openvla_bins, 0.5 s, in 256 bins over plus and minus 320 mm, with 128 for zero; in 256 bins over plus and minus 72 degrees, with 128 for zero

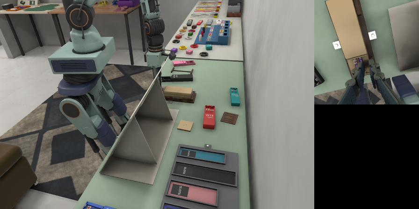R 5 -86 1068, 6 82 56, -28 56 -78, 14. Base. Camera 588, -6 -83 -56

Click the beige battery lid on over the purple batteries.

128 124 125 128 128 128 109 128 128 128
